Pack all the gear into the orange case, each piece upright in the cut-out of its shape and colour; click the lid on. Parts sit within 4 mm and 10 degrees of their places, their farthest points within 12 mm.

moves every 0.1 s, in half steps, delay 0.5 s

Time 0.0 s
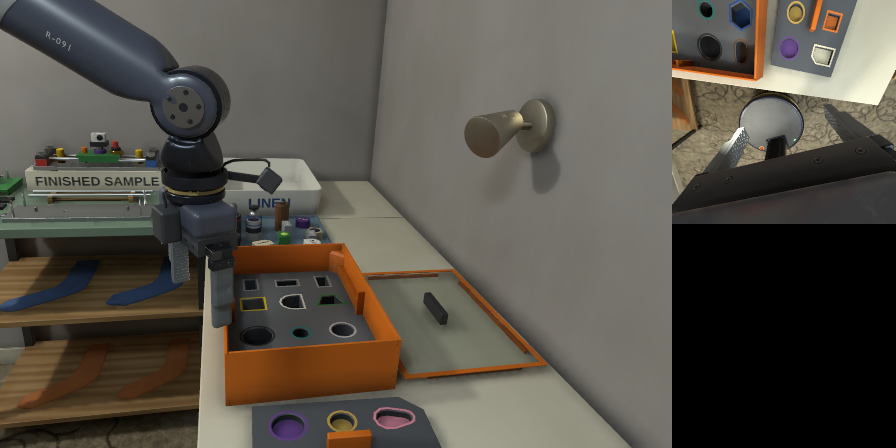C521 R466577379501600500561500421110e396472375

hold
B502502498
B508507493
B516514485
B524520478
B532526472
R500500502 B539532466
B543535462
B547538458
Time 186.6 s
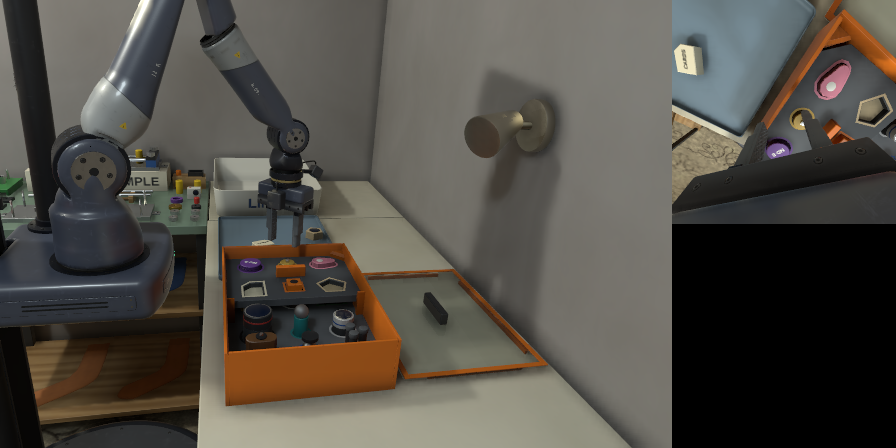C521 R480606496500600500587500451051e441477471

R465542582500526498500
R470538571502522499500
R474536562502520500500
R483528541502514500500
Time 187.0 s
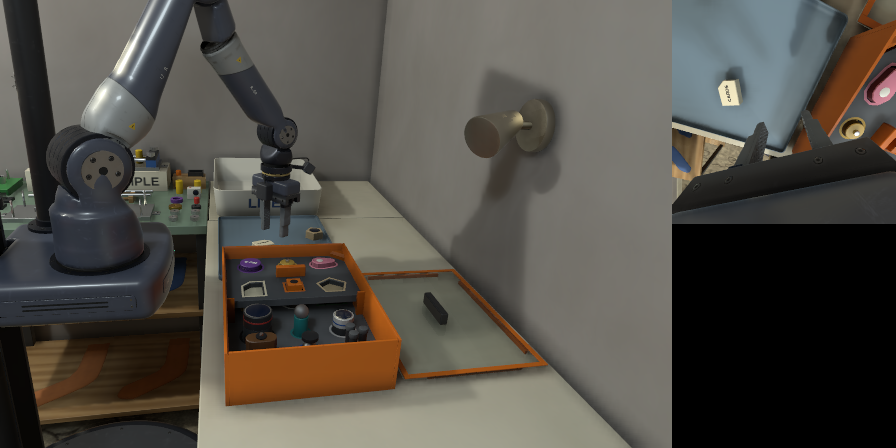C521 R472610516500600500575500434051e439480483

R490520524502508500500
R493512511
R497508505500502500500
hold
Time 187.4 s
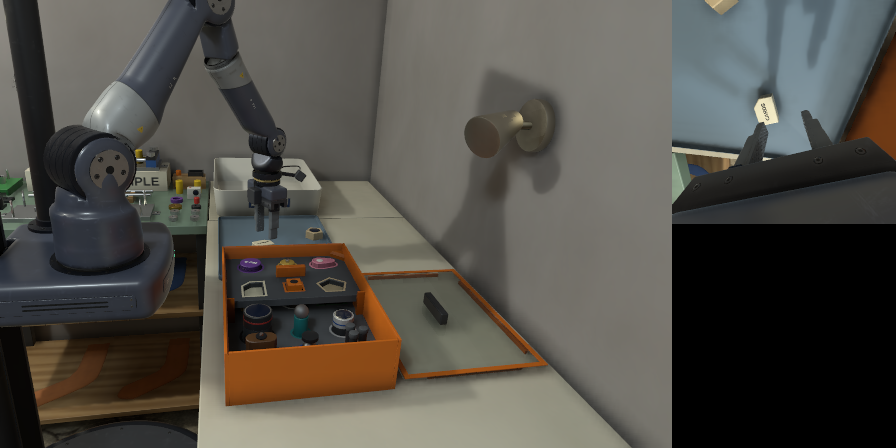C521 R465619534500600500562499421051e438488497

hold
hold
hold
R498510500
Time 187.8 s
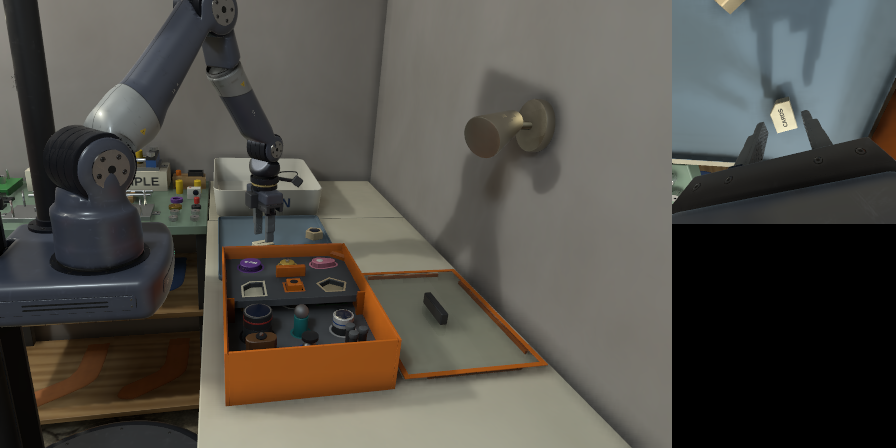C521 R463623539500600500557500418051e439493503

R498520500
R500522498
R500518498
R500510498
R499502498
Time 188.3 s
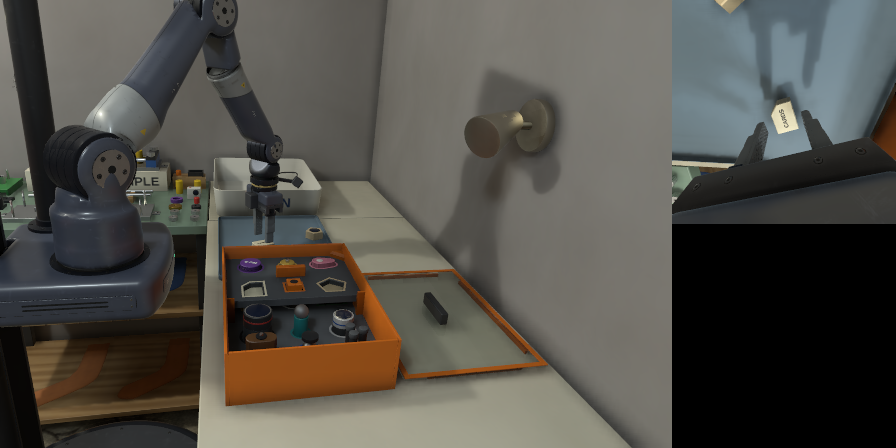C521 R463624539500600500557500418051e439493503

hold
R499500498502500500471
hold
hold
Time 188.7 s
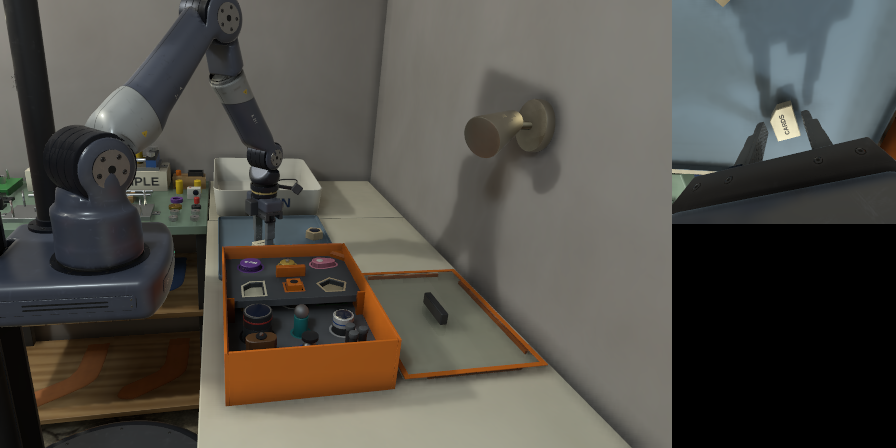C521 R463628539500600500557500418051e440496506

hold
hold
hold
R500496498
R500482498
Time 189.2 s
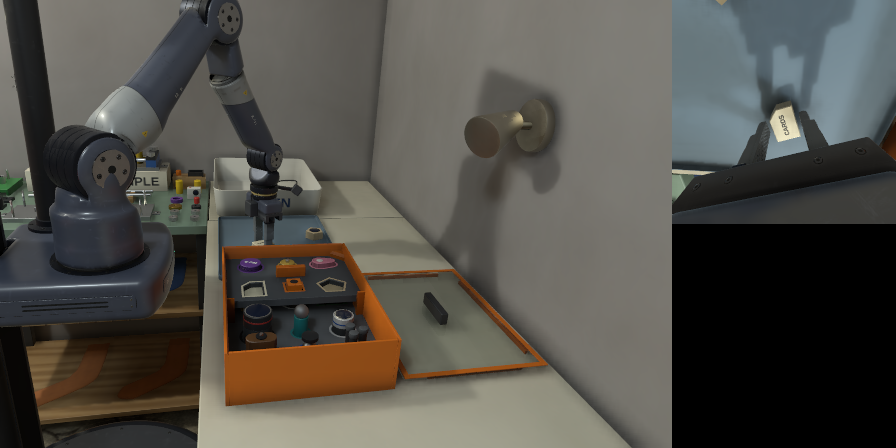C521 R463629539500600500557500418040e440496506

R499464496500498500500
R501446482500492500500
R504436466500486500500
R507434440500476500500
R507444421500468500500
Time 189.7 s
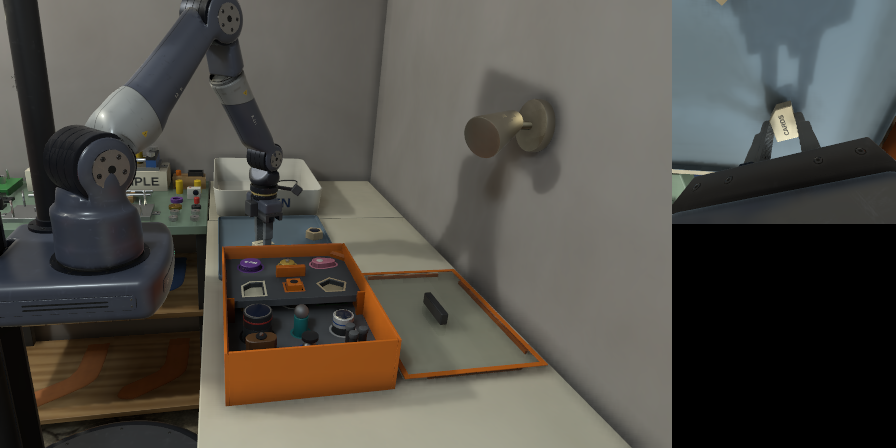C521 R463629539500600500557500418033e440496506

R508446411500464500500
R508448409498462500500
R508450409498462500500
R510454410500464500500
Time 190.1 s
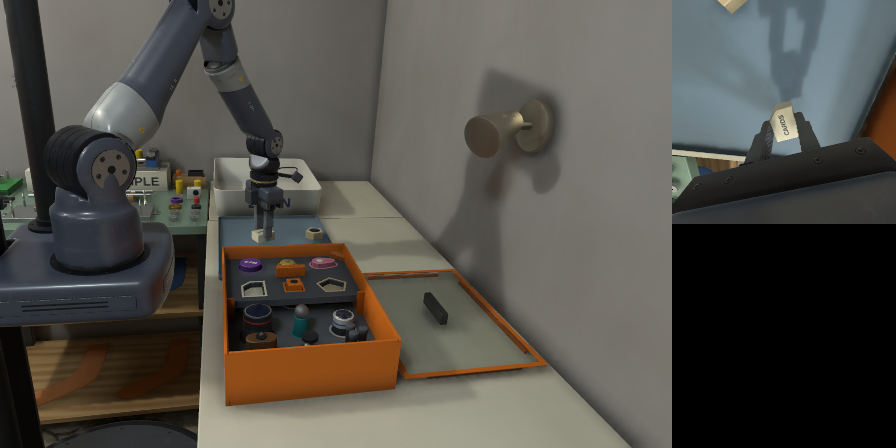C521 R464618536500600501561500421033e437489498

R510466412500464502500
R508480411498462500500
R508492411498462500500
R510500412498464500500
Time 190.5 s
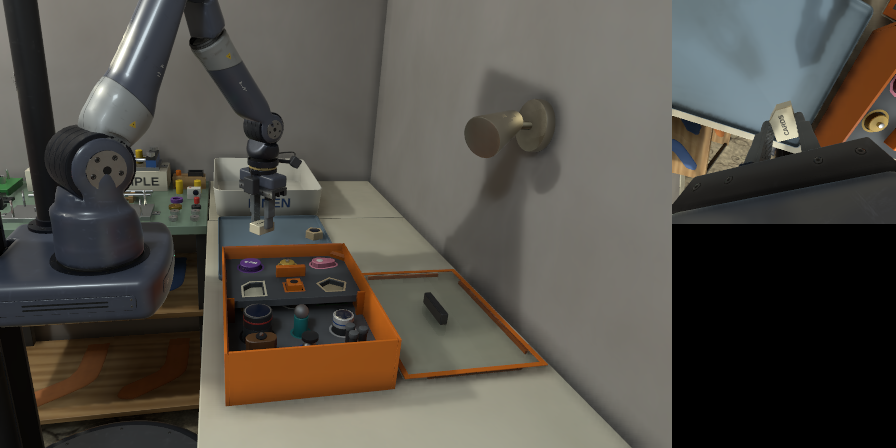C521 R465606518500600501580500440033e433478483

R510508412500464500500
R508512409500462500500
R510516412498462500500
R510520412498462500500
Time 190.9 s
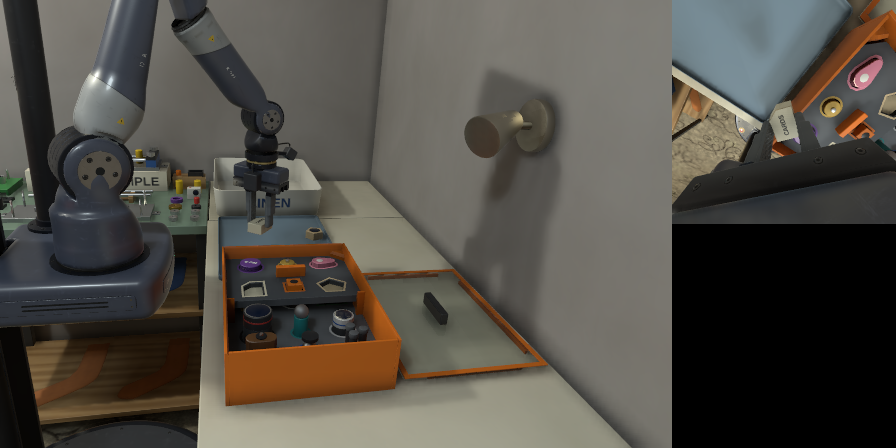C521 R467599498500600501593501464033e428472469

R508524418500466500500
R506526427500470500500
R506530452498480500500
R503530478498490500500
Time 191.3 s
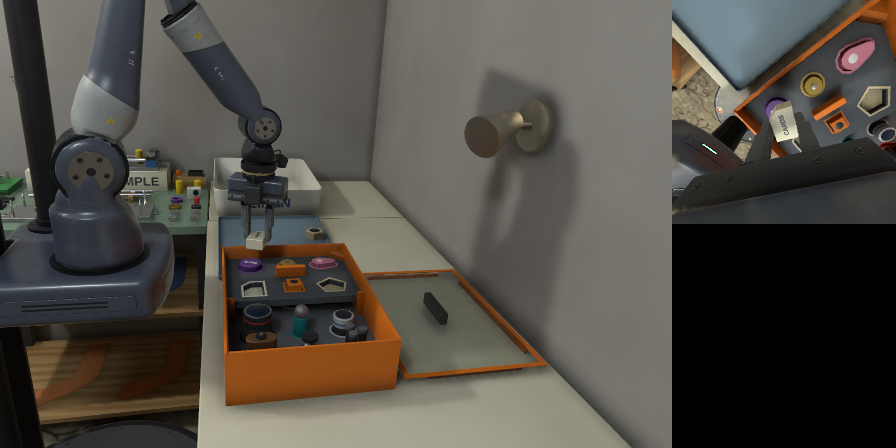C521 R468600479500600501600500491033e428470461

R502522492
R501512496
hold
hold
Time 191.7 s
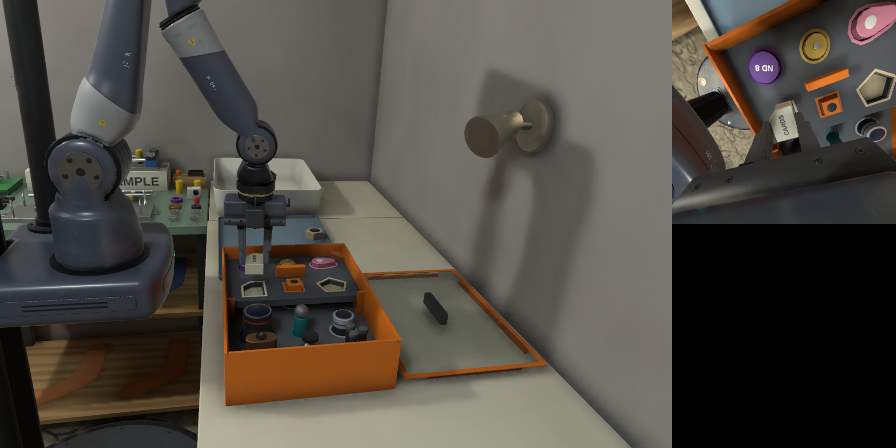C521 R470605461500600501599500517033e433471454

hold
R498502500
R498504500
R498508500
